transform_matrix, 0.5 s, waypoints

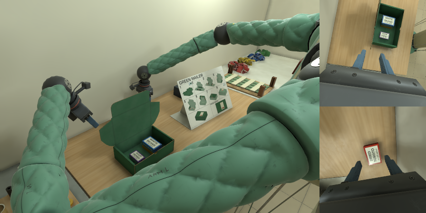R 901 -257 74, 0 0 -100, 98 -19 0, 67. L 782 241 267, -7 -47 -88, -98 21 -3, 40. Base. Camera 179 661 770, 47 -71 -53, -83 -56 2
right matrix: 0.191 0.982 0.000 0.901 0.982 -0.191 -0.001 -0.257 -0.001 0.000 -1.000 0.074; gripper: 0.067
left matrix: -0.198 -0.978 -0.071 0.782 -0.858 0.208 -0.469 0.241 0.473 -0.032 -0.880 0.267; gripper: 0.040
base: 0.000 0.000 0.000

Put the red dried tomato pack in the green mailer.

right matrix: 0.191 0.982 0.001 0.903 0.982 -0.191 0.000 -0.262 0.000 0.001 -1.000 0.017
left matrix: -0.198 -0.978 -0.072 0.782 -0.858 0.208 -0.469 0.241 0.474 -0.031 -0.880 0.266
